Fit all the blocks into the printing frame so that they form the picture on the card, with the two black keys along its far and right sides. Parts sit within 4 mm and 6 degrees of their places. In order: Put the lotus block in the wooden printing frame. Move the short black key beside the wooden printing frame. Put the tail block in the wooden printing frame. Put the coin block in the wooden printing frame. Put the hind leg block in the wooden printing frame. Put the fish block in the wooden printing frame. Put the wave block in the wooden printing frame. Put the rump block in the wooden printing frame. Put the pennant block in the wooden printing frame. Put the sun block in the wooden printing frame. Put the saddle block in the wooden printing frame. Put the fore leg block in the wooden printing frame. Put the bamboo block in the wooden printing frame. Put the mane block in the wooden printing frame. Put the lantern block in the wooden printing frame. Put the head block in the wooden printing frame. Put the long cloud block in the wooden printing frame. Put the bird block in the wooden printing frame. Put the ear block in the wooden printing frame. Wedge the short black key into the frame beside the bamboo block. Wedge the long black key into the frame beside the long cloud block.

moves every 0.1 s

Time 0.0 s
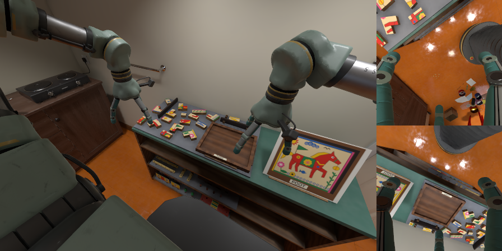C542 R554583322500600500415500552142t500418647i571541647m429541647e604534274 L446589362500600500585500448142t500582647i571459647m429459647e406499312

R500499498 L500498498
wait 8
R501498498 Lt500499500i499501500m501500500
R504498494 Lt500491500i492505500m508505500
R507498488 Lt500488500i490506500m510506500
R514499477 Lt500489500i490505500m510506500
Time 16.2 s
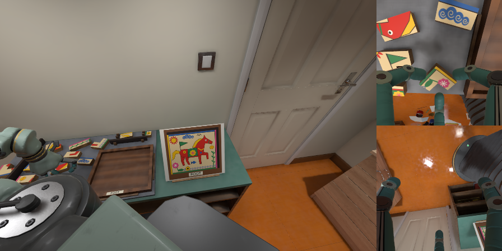C542 R614583232500600500415500552142t500418647i571541647m429541647e633549170 L362646325500600500575500566049t500533634i528484634m472484633e365554263

L500499478500494500500
L500499478500494500500
L500499484
hold
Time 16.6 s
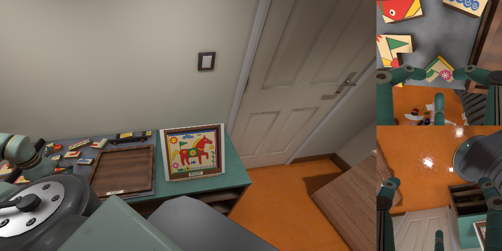C542 R614583232500600500415500552142t500418647i571541647m429541647e633549170 L362646318500600500571500571049t500533634i528484634m472484633e365553257

hold
hold
hold
hold
L501498500
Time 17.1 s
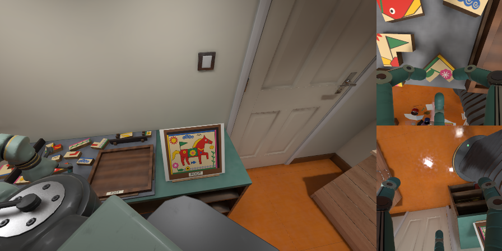C542 R614583232500600500415500552142t500418647i571541647m429541647e633549170 L362646318500600500571500571049t500533634i528484634m472484633e365553257

hold
L501499500
hold
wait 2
L500502499
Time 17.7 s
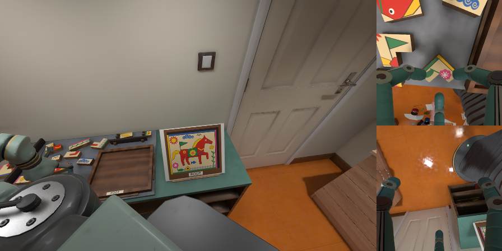C542 R614583232500600500415500552142t500418647i571541647m429541647e633549170 L362646318500600500571500571049t500533634i528484634m472484633e365553257

L500507499e500507497
L500514499501500500500
L499520499
L499522499
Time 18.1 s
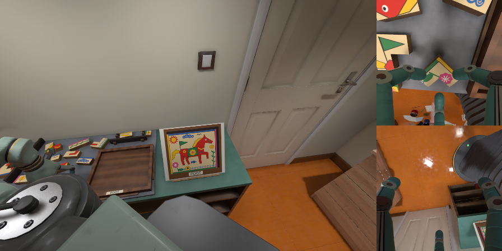C542 R614582232500600500415500552142t500418647i571541647m429541647e633549170 L362650318500600500571500571049t500533634i528484634m472484633e365555257

L500523499
L500520499
L500517499
L500511499
